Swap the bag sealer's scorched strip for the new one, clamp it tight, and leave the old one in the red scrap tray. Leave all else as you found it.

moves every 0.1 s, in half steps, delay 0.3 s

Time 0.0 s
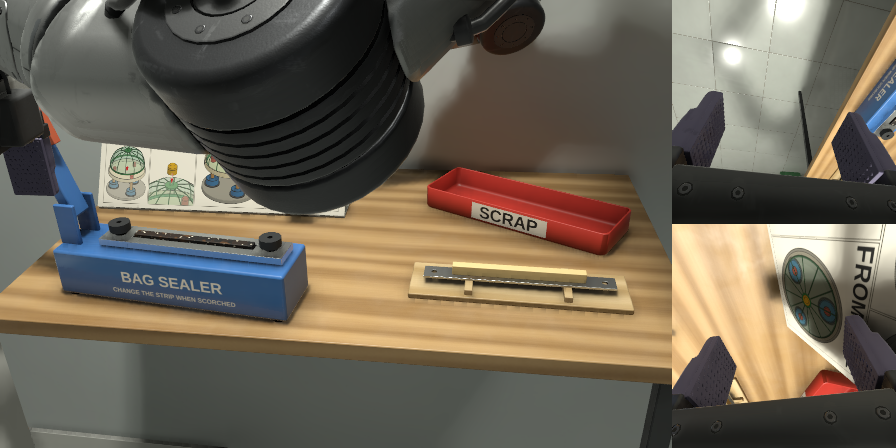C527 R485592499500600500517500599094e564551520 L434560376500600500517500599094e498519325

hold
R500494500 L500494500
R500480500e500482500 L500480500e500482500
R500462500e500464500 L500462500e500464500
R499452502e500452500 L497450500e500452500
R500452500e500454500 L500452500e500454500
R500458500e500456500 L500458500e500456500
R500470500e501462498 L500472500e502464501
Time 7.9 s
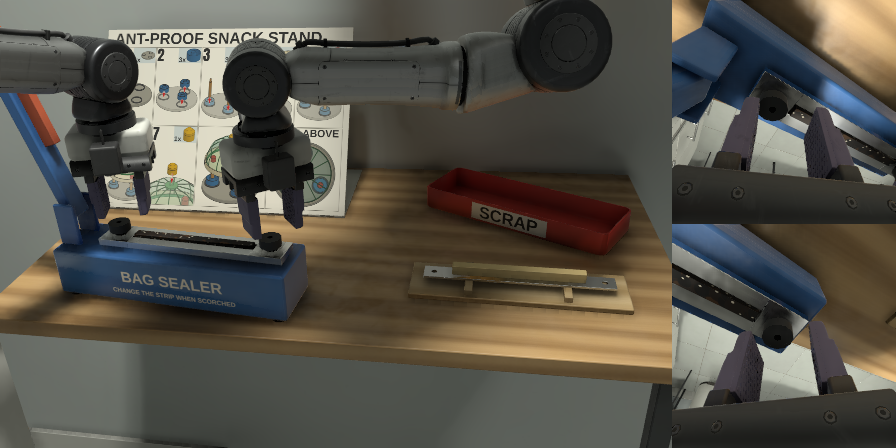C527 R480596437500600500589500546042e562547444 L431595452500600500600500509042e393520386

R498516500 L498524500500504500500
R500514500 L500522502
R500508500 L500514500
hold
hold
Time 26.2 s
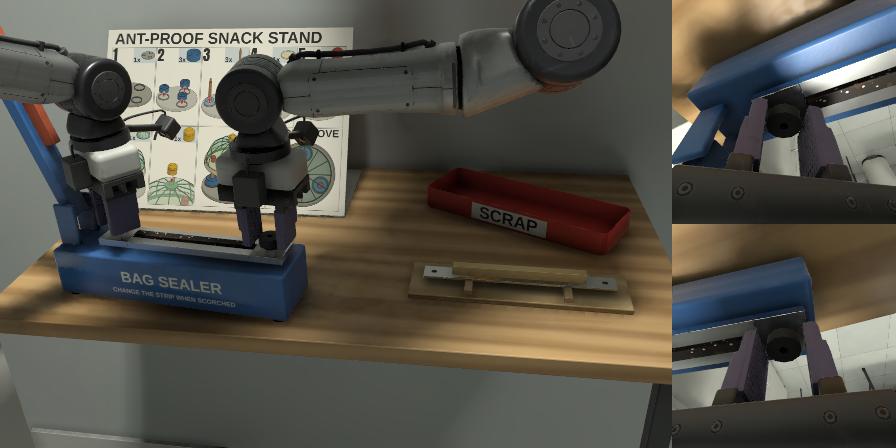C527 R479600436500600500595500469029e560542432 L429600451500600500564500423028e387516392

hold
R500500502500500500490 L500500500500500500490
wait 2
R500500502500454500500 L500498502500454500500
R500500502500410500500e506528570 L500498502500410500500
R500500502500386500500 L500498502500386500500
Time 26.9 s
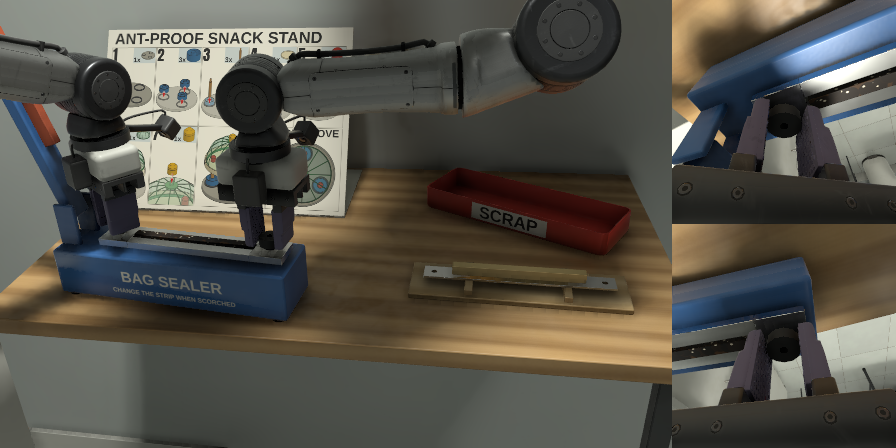C527 R479600436500600500595500469026e560542432 L429600451500600500564500423027e387516392

R500500502500384500500 L500498502502386500500
R498500502500384500500e491522591 L500498502502384500500
R498500500500384500500 L500498502500386500500
R498500500500384500500 L500498502500386500500e532520474
R498500500498384500500 L498498502502386500500
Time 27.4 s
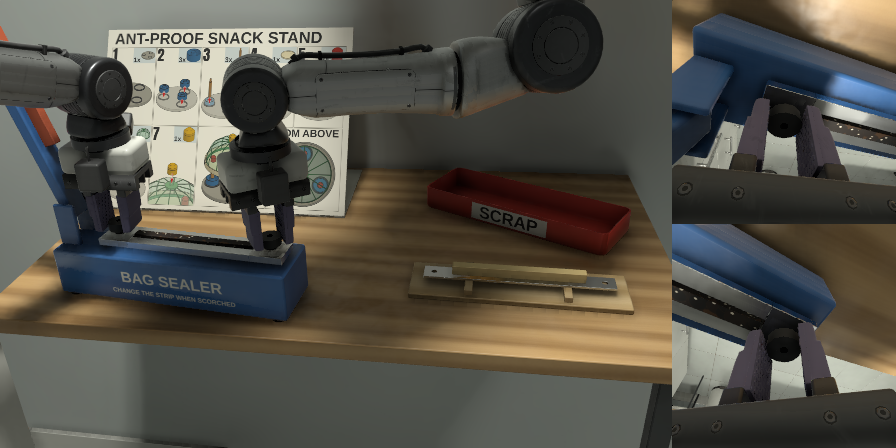C527 R479600436500600500592500538026e560548447 L429600451500600500599500484027e392520386

R498500500498384500500 L498498502500386500500
R498500500500382500500e464500587 L498498502500384500500
R498500500500382500500 L498498502500384500500
R498500500498384500500 L498498500500386500500
R498500500498384500500 L498498500500386500500e563528475
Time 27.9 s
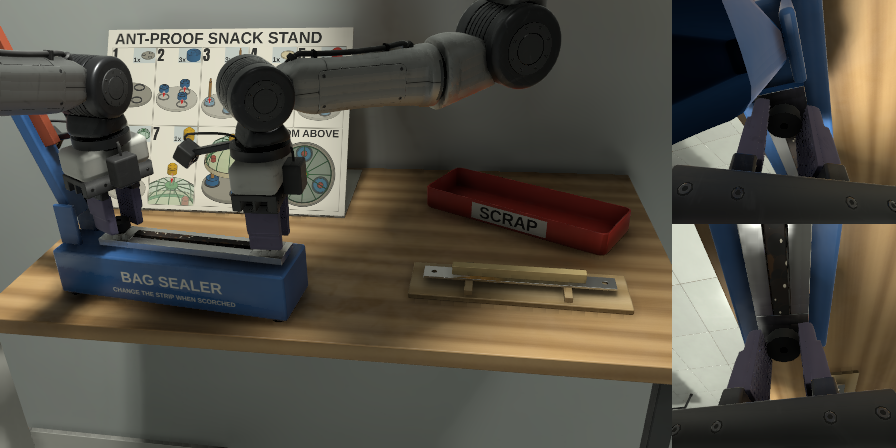C527 R479600436500600500506500600026e554551468 L429600451500600500558500582027e402525379

R498500500500384500500 L498498500500386500500
R498500500500384500500 L498498500500386500500
R498498500500384500500 L498498500500386500500e585532484
R498498500500384500500 L498498500500386500500
R498500500500392500510 L498498500500394500510
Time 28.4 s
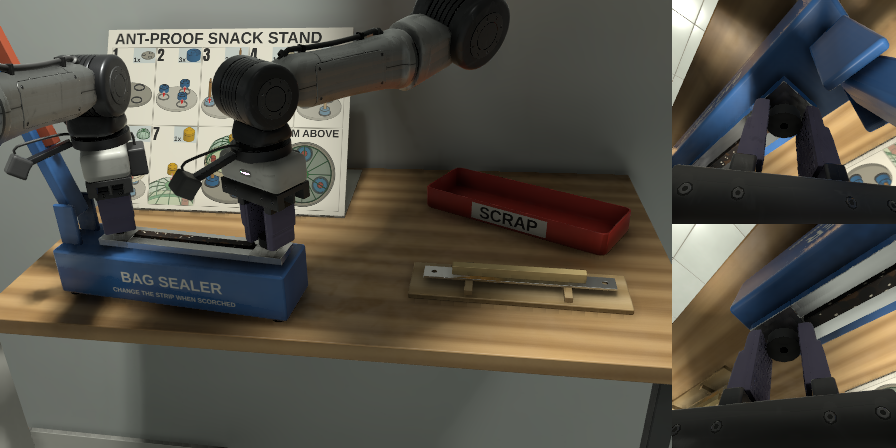C527 R479600436500600500418500557026e543548487 L429600451500600500460500592027e418533373

R500500500500430500507 L498498498500430500508
R500500500500478500500 L500498498500480500500e535508502
R500500498500538500500 L500500500500542500500e488496500
R500500498500586500500 L504500501500588500500
R500500498500610500500e553530453 L500500500500612500500
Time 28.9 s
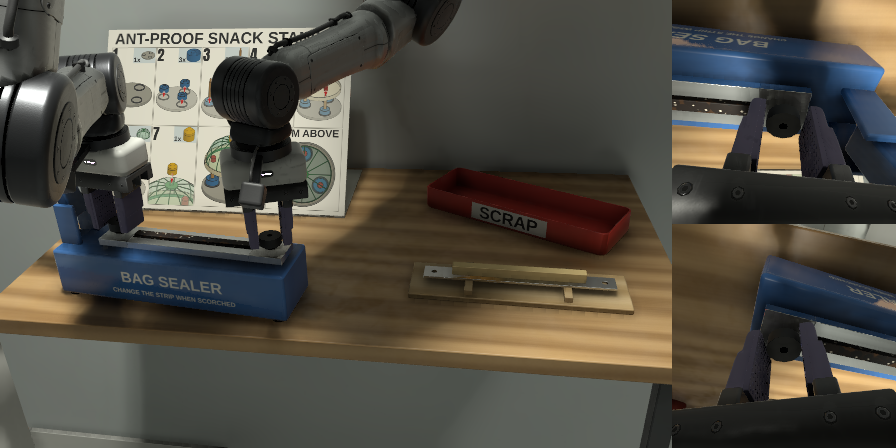C527 R479600437500600500402500480032e530542499 L428600451500600500406500534036e440540371

R500500500500614500500 L498500500500614500500
R500500502500616500500 L498500500500614500500
R502500500500616500500 L502500500500614500500e412464519
R500500498500614500500 L502500498500614500500
R498500500502612500500 L498500500500614500500
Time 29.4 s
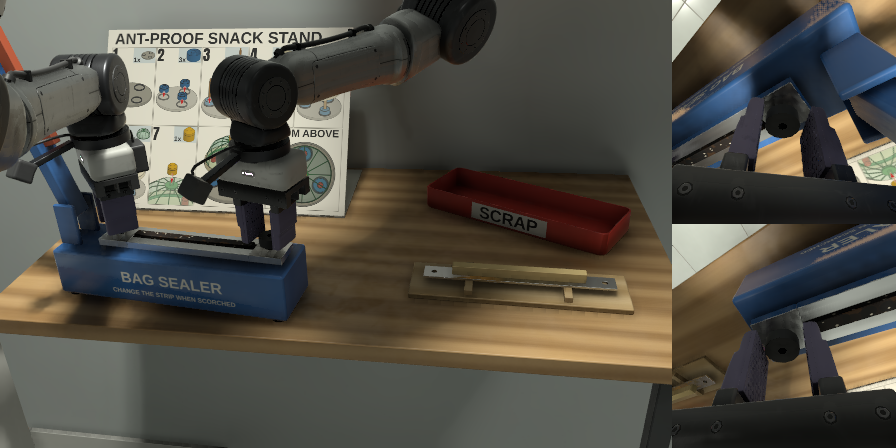C527 R479600437500600500417500556033e539547491 L429600451500600500460500592035e426536371

R500502500502614500500 L500500500500614498500
R502500498500614500500e534504425 L500500500500614498500
R500500498500614500500 L500500500500614500500
R498498500502614500500 L500500502500614500500
R500500500502614500500 L500500500500614500500
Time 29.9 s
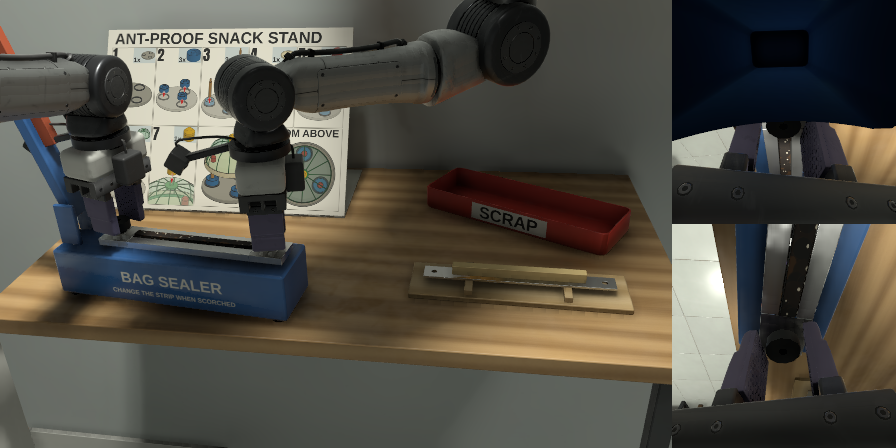C527 R479600436500600500505500600033e552551472 L429600451500600500557500582035e407528377

R502500500500614500500e519486418 L500500498500614500500
R500500500500612502500 L500500500500614500500
R500500500502612502500 L498500502500614500500
R500500498502614500500e500474417 L500500500500614500500
R500500498500606500487 L500500498500606500486
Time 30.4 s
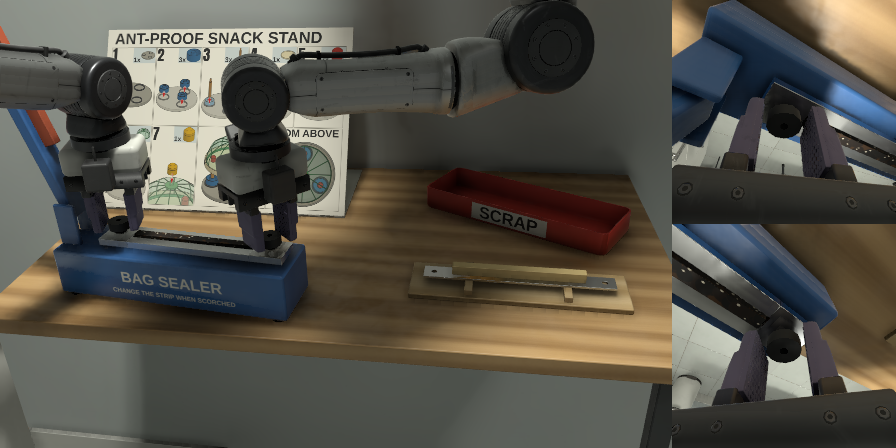C527 R479600436501600499587500548033e559549451 L429600451500600501600500495035e395521384

R500500500500570500500 L500500500500570500500
R500500500500522500500 L500500502500522500500
R498500502502460500500 L500500502500462500500
R500498502500416500500e505526566 L502500500500416500500e515512483
R500498502500394500500 L500500502500392500500
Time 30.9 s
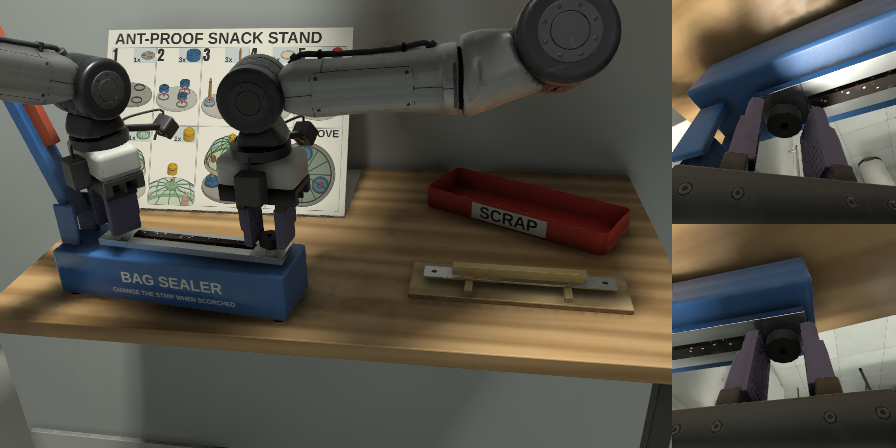C527 R479600436500600499596500471030e560543432 L429600451500600500566500425035e388517390

R500498502500388500492 L500498502500388500500
R500498500500386500500 L500498502500390500492
R500498500500388500504e487518589 L500500500500390500504
R500498500500388500500 L500500500500390500500
R500498500500388500500 L500500500500390500500
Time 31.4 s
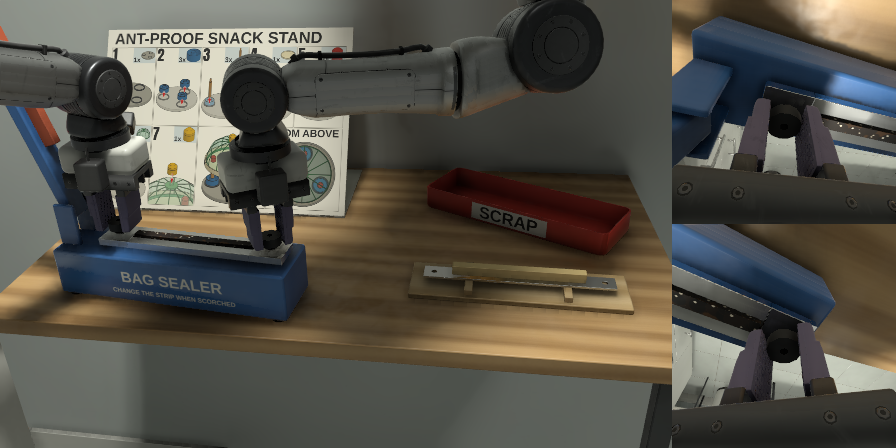C527 R479600436500600500589500545025e560548446 L429600451500600500600500491026e393520386

R500498500498388500500 L500498500500390500500
R500498500498390500500 L500498500500390500500
R500498500500390500500e463496579 L500498500500390500500
R500498500500390500500 L500500500500390500500
R500498500500390500500 L500502500500390500500e561528478
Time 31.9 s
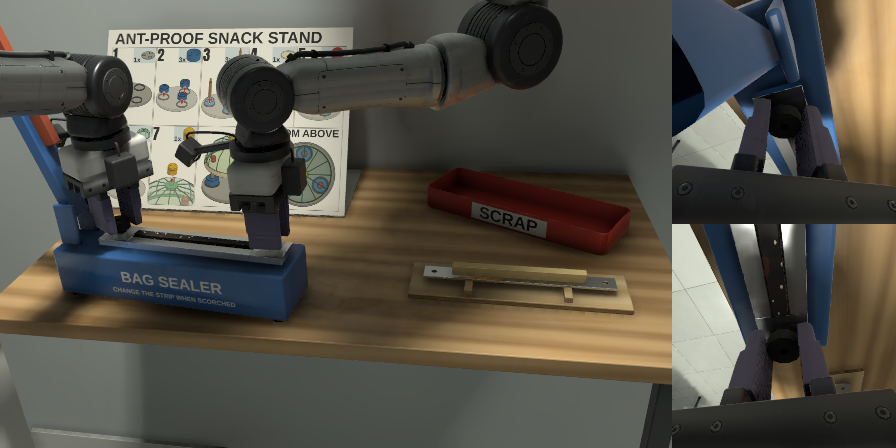C527 R479600436500600500512500599025e555551467 L429600451500600500563500578025e403526379

R500500500498390498500 L500500500500388500500
R498500500498390498500 L500500500500390500500
R498500500500390500500 L500500500500390500500e583530486
R500500500500390500500 L500500500500390502500
R500498500500396500500 L500498500500396502500
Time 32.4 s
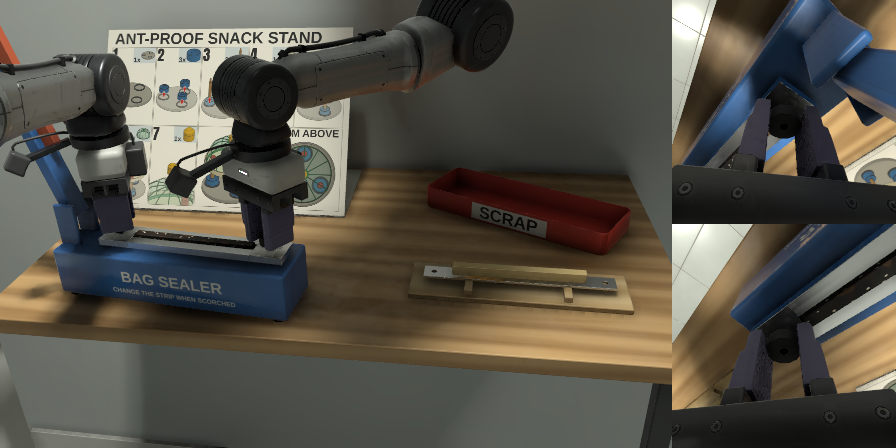C527 R479600436500600500424500565025e544548486 L429600451501600500470500595025e419533373

R500496502498432500500 L500496500500434500500
R498494500 L500494500500474500500
R500496500
hold
L500500500500502500500
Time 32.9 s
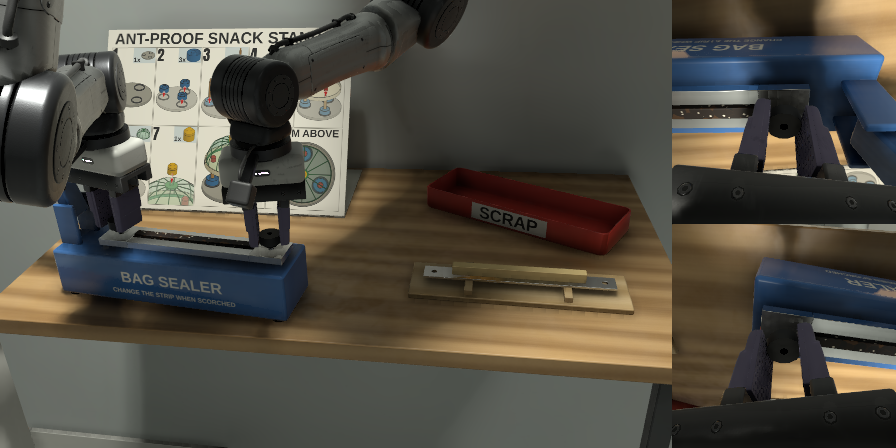C527 R479600436500600500400500492025e531542498 L429599451500600500411500546025e440540371

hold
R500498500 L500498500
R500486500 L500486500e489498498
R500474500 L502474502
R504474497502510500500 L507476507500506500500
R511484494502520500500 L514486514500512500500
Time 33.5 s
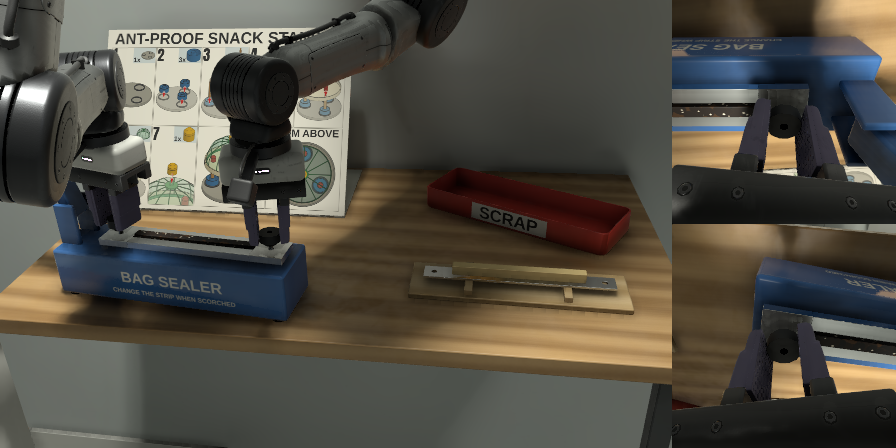C527 R479599436500600500400500492025e531542498 L429599451500600500411500546025e440540371

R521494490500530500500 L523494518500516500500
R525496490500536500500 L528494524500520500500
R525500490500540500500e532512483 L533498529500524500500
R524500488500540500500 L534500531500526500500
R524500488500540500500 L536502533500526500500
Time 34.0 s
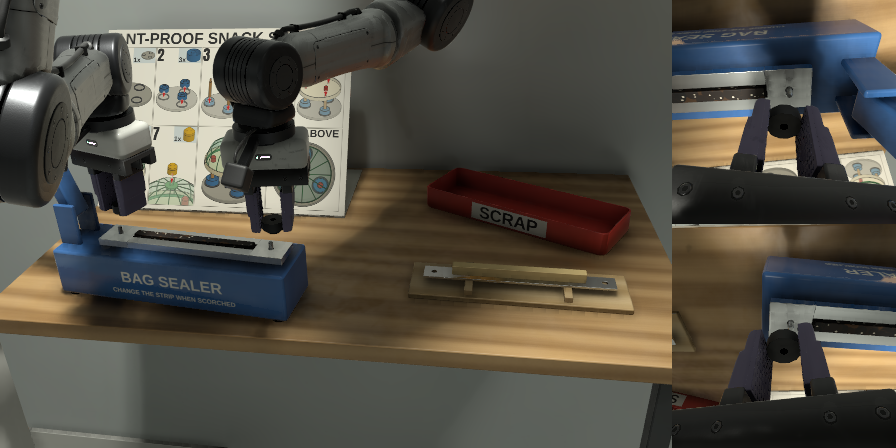C527 R481594435500600500400500504026e534544498 L431595453500600500415500552026e439541372

R526502488500540500500 L537502530500526500500
R526502488500538500500 L539502530500526500500e493510534
R524502488500538500500 L538500532500528500500
R524500488500540500500 L536502533500528500500
R527502489500540500500 L536504531500528498500
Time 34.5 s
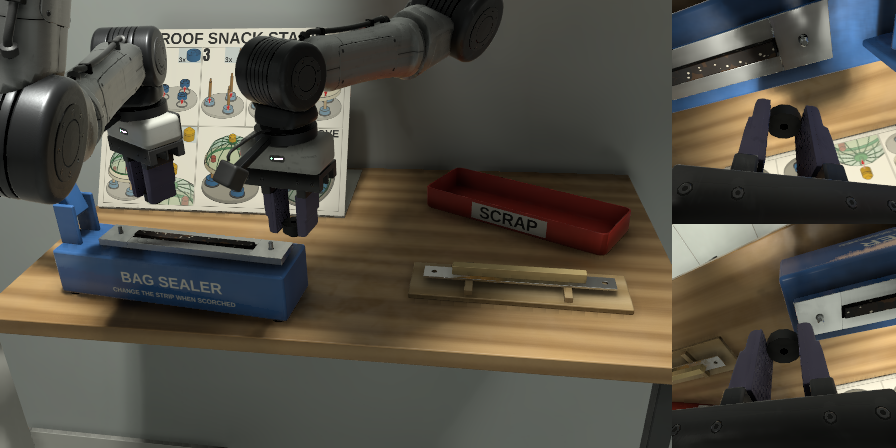C527 R488594432500600500408500539025e543547492 L440594461500600500428500570025e438543380

R526502488500540500500 L537506530500526498500
R523506490500540500500 L533510529500526500500
R523508490500540500500 L526524524500526500500
R523512490500538500500 L519538517500526500500
R519520491500538500500 L514548510500524500500
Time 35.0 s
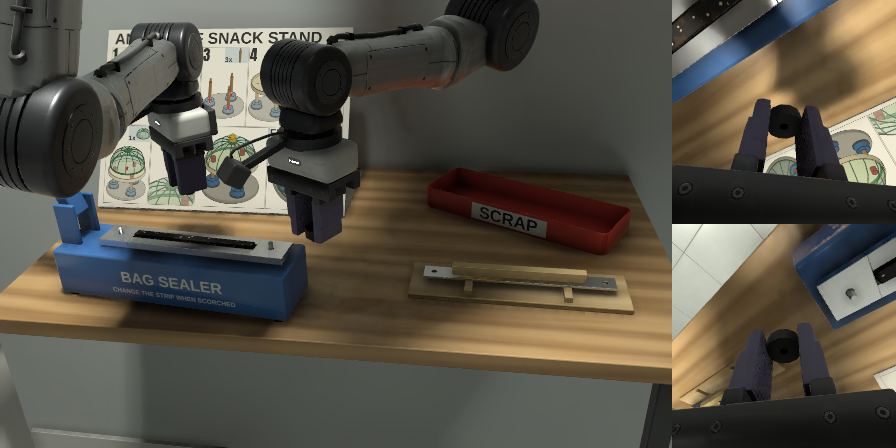C527 R494595430500600500427500569025e554549486 L449595469500600500448500585025e438546389

R515530491500540500500 L509552507502522500500e492500515
R511548494500540500500 L505554503502518500500e490500514
R506564497500540500500 L500556502500516500500
R502570500500536500500 L500550500500514500500
R500564500500532500500 L500538502500510500500
